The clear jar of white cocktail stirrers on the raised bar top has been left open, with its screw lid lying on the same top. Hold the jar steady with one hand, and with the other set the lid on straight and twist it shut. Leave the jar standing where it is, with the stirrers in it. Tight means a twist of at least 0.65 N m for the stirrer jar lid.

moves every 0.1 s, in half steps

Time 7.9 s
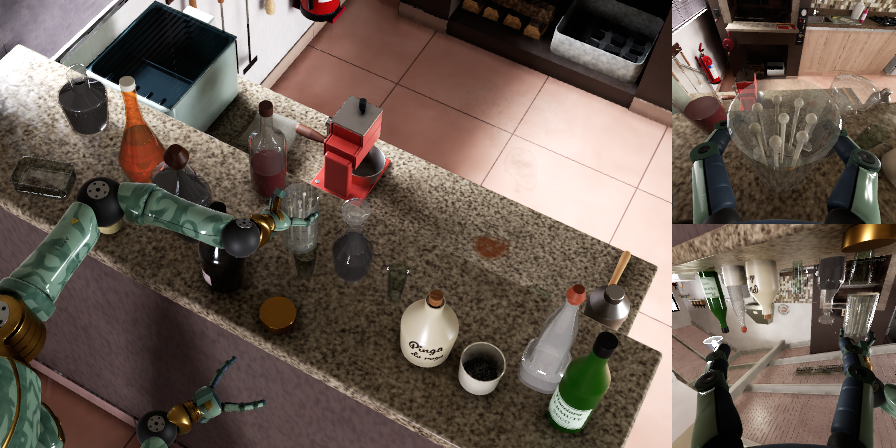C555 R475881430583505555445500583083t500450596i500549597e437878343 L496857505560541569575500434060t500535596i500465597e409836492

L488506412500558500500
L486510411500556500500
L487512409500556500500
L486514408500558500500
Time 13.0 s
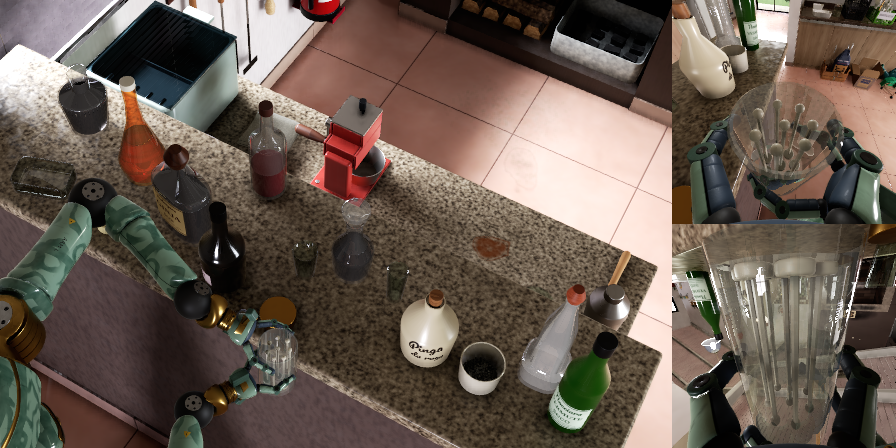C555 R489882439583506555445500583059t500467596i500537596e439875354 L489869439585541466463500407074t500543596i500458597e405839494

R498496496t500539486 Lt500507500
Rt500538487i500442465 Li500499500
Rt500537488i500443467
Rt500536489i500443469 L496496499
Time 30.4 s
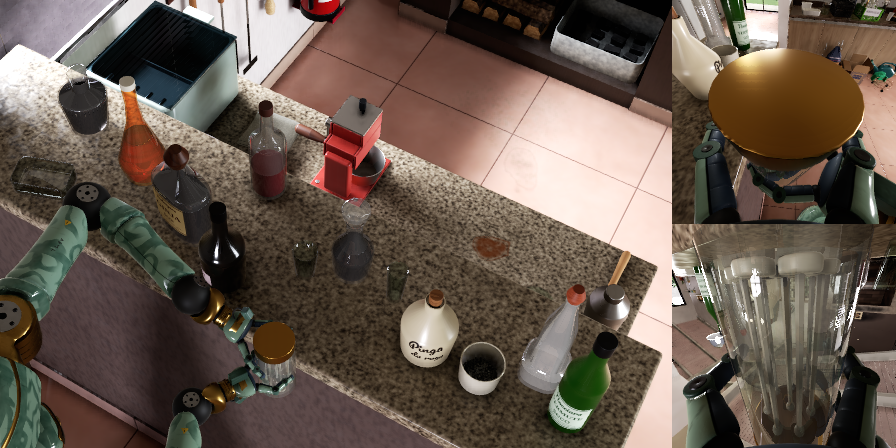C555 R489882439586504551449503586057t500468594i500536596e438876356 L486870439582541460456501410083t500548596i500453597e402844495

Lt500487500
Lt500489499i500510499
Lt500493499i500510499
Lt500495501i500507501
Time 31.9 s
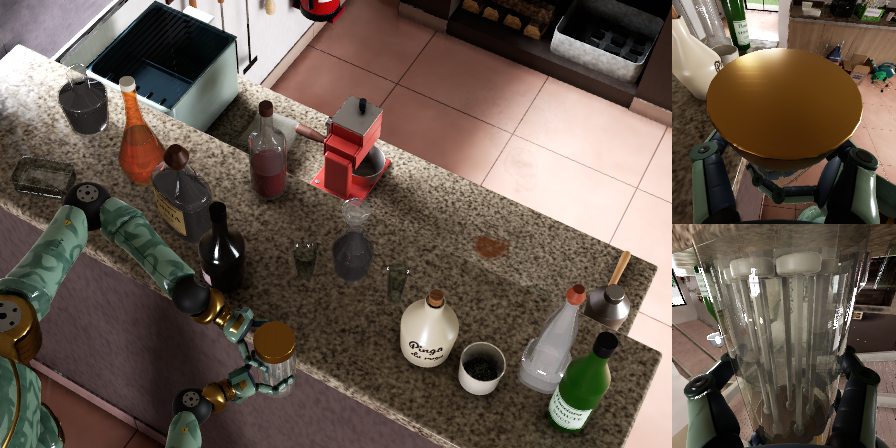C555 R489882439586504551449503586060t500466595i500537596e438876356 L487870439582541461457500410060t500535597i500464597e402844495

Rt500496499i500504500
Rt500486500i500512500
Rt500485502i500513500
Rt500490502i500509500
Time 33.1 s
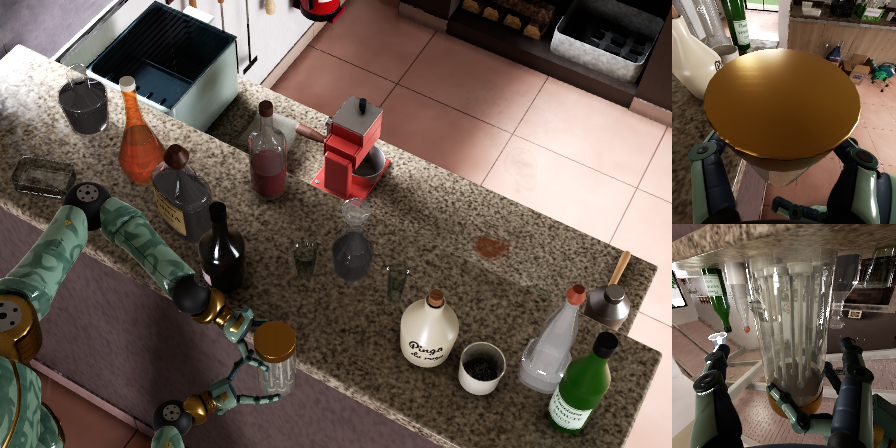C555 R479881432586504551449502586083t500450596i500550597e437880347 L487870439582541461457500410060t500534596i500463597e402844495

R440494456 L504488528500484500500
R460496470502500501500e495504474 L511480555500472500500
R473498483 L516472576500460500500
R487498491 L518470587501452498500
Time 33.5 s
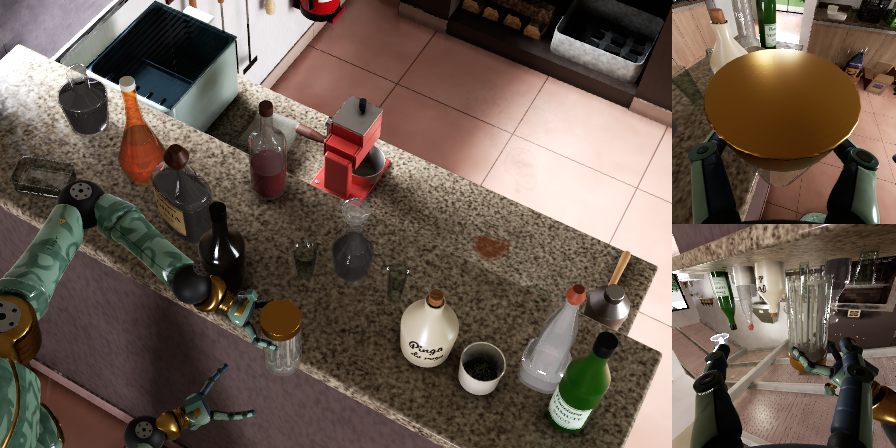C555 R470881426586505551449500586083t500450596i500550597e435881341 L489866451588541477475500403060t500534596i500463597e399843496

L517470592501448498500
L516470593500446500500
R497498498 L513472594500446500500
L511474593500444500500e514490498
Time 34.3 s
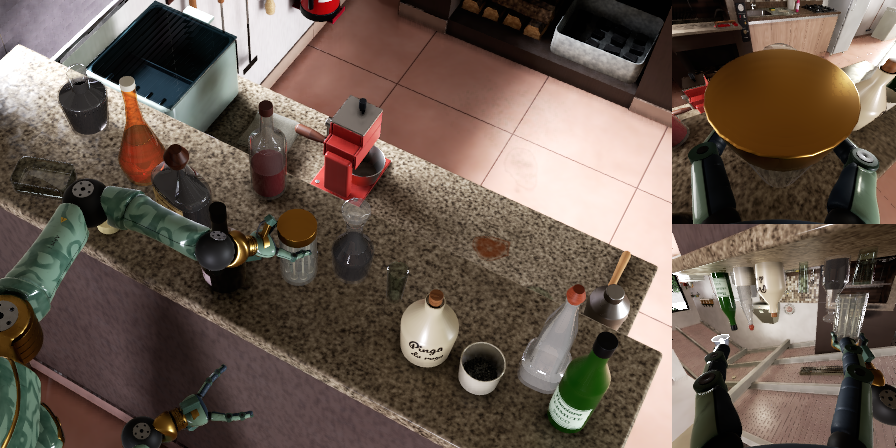C555 R470881425586505551449500586083t500450596i500550597e435882340 L496857492578540548553500415060t500534596i500463597e403841495

L504488585500444500500e540496482
L504488582500444500500e545498479
L504492580500446500500e551498475
L502494578500446500500e556498467
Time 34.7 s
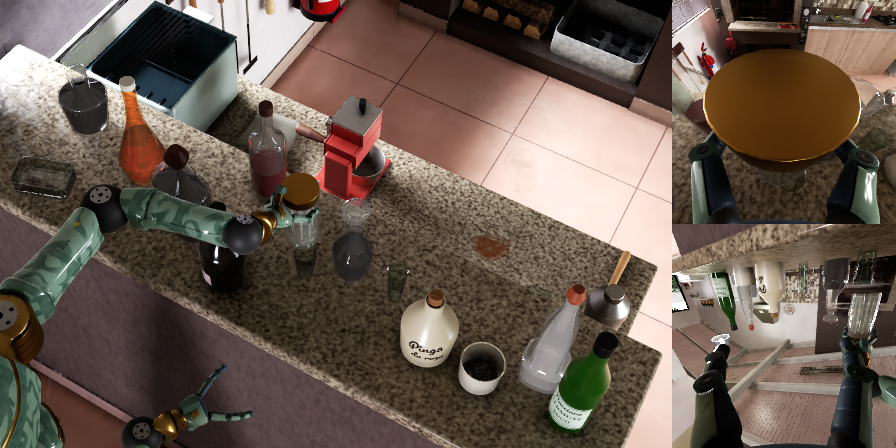C555 R470881425586505551449500586083t500450596i500550597e435882340 L497856511552541575582500443060t500534596i500463597e412840491

L500496577501444498500e564498460
L501508573500446500500e571500450
L501520566500450500500e576502437
L498542546500464500500e567506440
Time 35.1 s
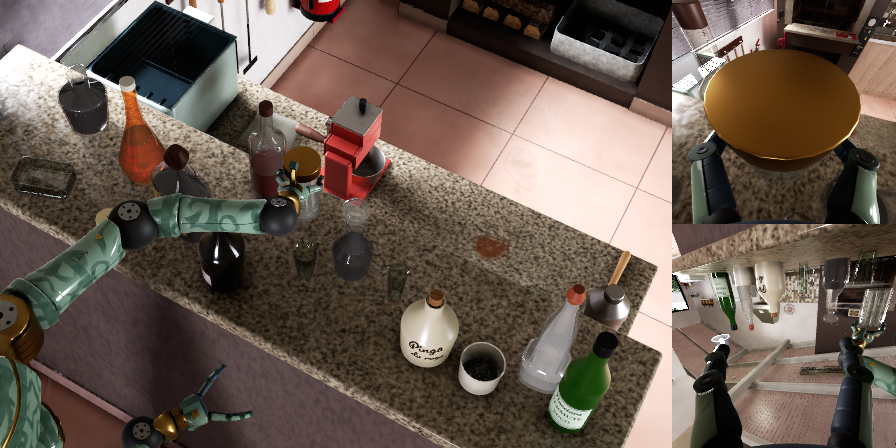C555 R470881425586505551449500586083t500450596i500550597e435882340 L497858528519541589598500479060t500534596i500463597e426840481

L496562522501480498500e550520452
L494570508e528528469
L493570500500502500500
L492560497500506500500
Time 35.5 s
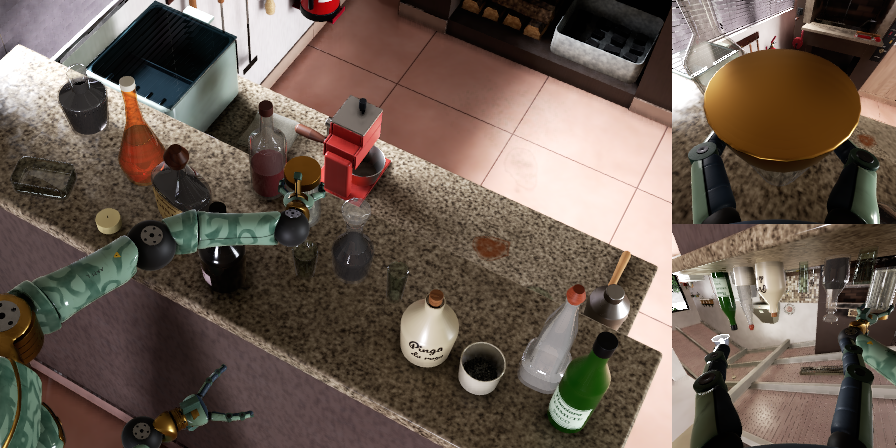C555 R470881425586505551449500586083t500450596i500550597e434882340 L498873532512541591599500487060t500534596i500463597e431845475

L492548497500506500500
L494532495
L494520495500502500500
L494508495
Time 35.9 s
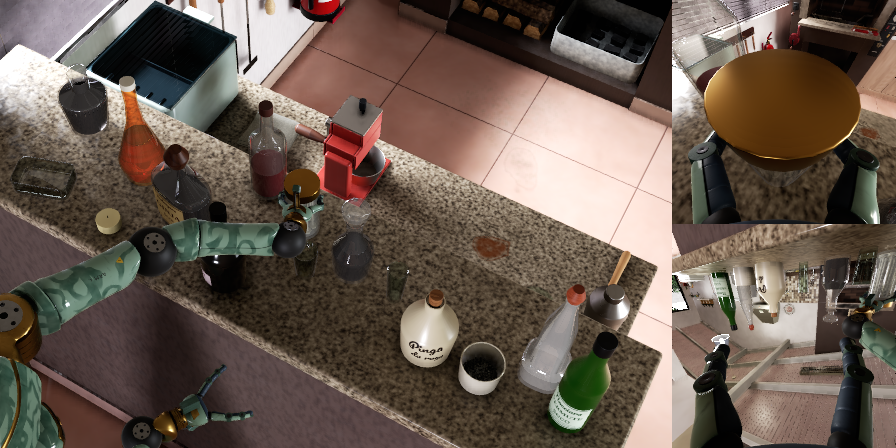C555 R470881425586505551449500586083t500450596i500550597e434882340 L497881532515541590599500484060t500534596i500463597e431849475

L494500495
hold
L495500496
hold
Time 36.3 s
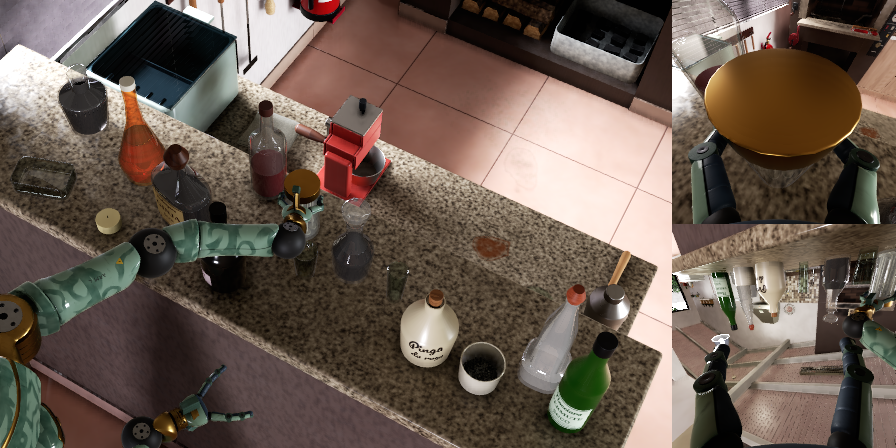C555 R470881425586505551449500586083t500450596i500550597e434882340 L497881532515541590599500484060t500534596i500464597e431849475

hold
L495496496
hold
hold
hold
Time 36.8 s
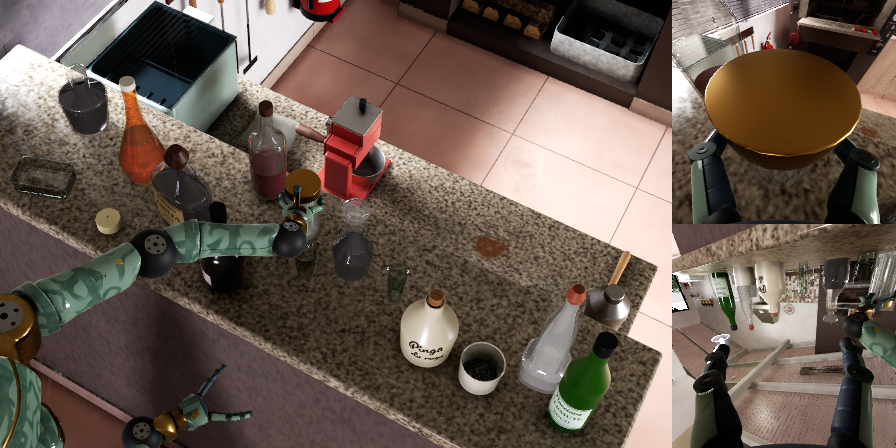C555 R470881425586505551449500586083t500450596i500550597e435882340 L497881532515541590599500484060t500534596i500464597e432849475

R498498496
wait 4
Lt500475496i500541489
Lt500496500i500508500
Lt500502500i500498500
Lt500503500i500496500
Lt500507500i500492500
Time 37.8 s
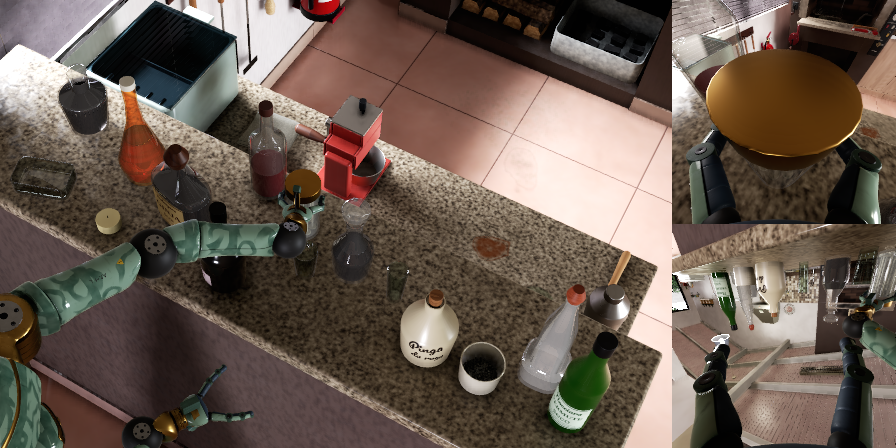C555 R470881425586505551449500586083t500450596i500550597e435882340 L497881532515541590599500484065t500537596i500461596e432849475

Lt500516499i500487500
Lt500513500i500491500
Lt500507500
Lt500499500i500501500
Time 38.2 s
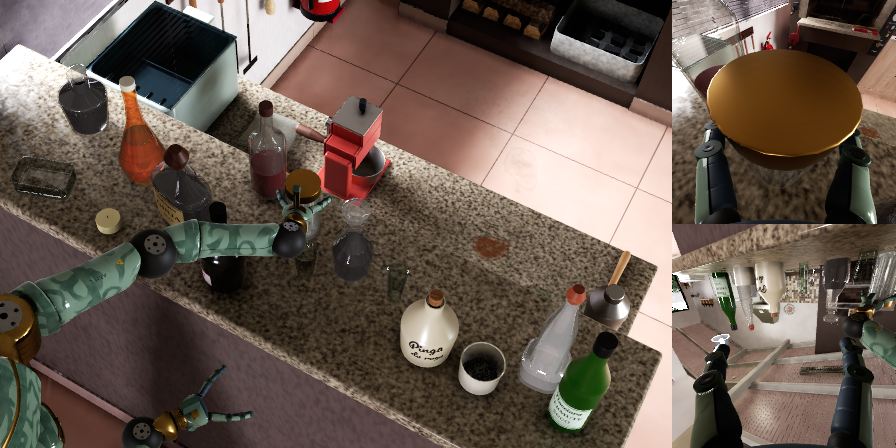C555 R470881425586505551449500586083t500450596i500550597e435882340 L497881532515541590599500484083t500552596i500450597e432849475

Lt500498500i500501500
L494494491
L491488478
L488476466
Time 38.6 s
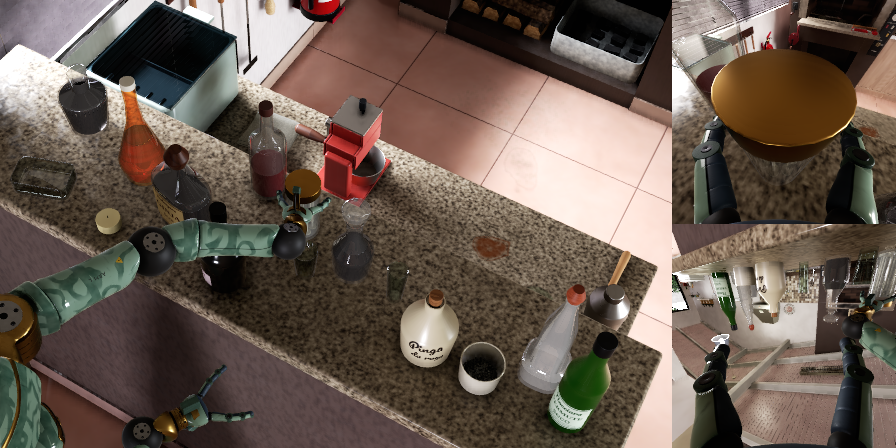C555 R470881425586505551449500586083t500450596i500550597e435882340 L497881530515541590599500484083t500549596i500451597e430848476

L486460455
L487448446499500502500
L488438442496502502500
L490434446494506501500
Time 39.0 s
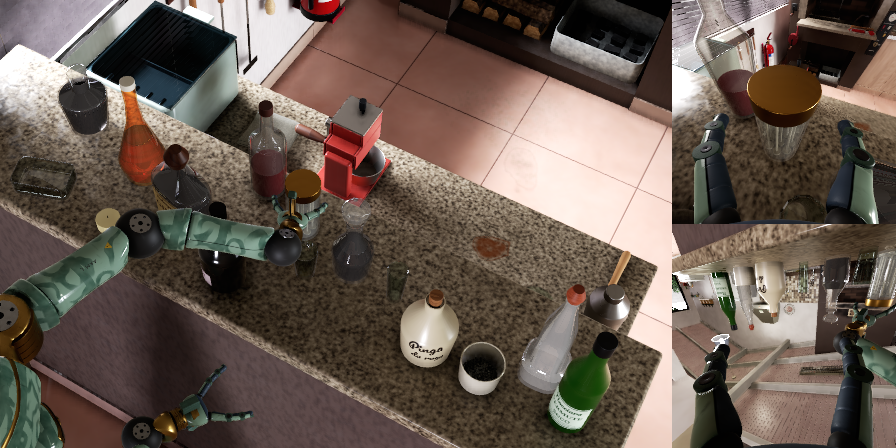C555 R470881425586505551449500586083t500450596i500550597e435882340 L495871520515542589599500483083t500550596i500451597e426842481

L492442454494506501500
L492456467496504499500
L495470479497504500500
L497482488
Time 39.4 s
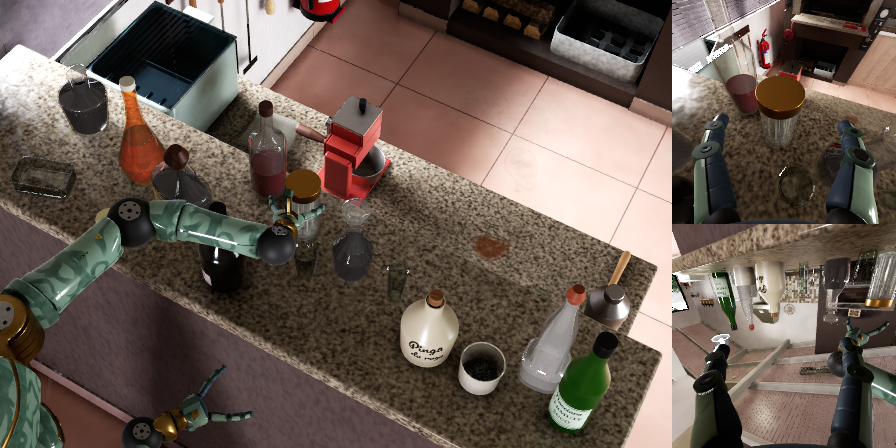C555 R470881425586505551449500586083t500450596i500550597e435881340 L495862513519545587598500479083t500550596i500451597e423838483

L496490492
L496496495
hold
hold
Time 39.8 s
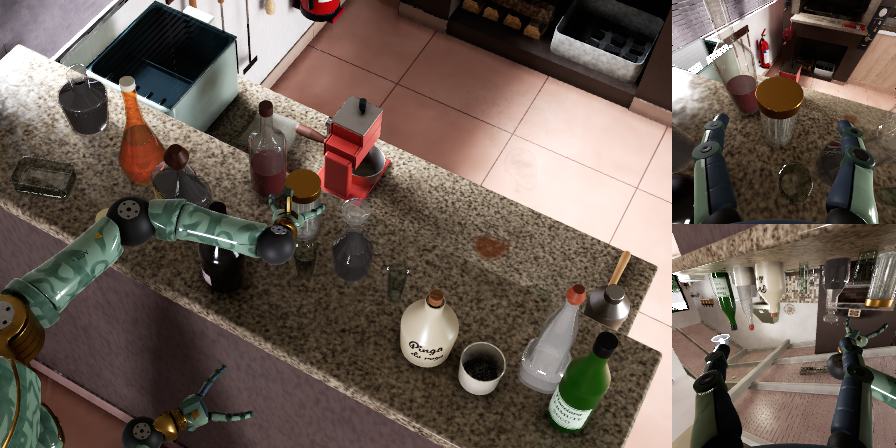C555 R470881425586505551449500586083t500450596i500550597e435881340 L495861513519545587598500479083t500550596i500451597e423837483

hold
hold
hold
hold
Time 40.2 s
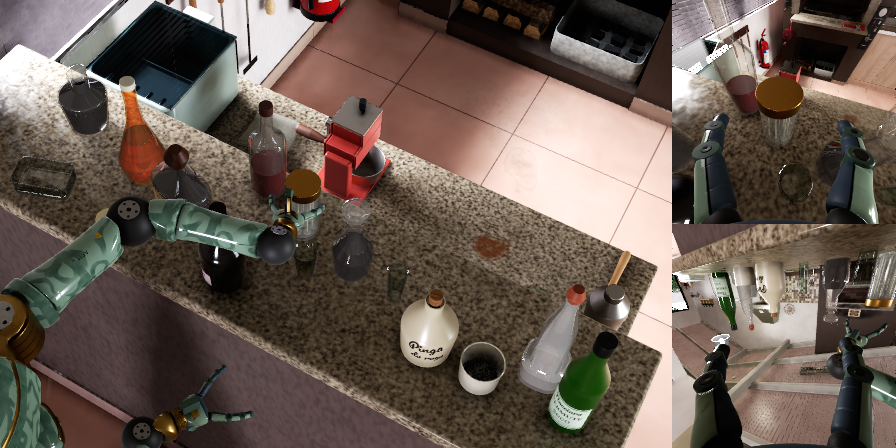C555 R470881425586505551449500586083t500450596i500550597e435881340 L495861513519545587598500479083t500550596i500451597e423837483

hold
hold
hold
hold
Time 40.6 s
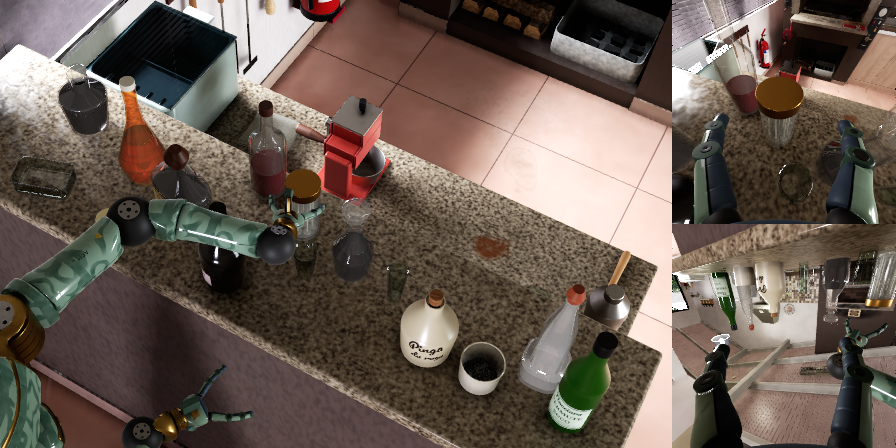C555 R470881425586505551449500586083t500450596i500550597e435881340 L495861513519545587598500479083t500550596i500451597e423837483

done
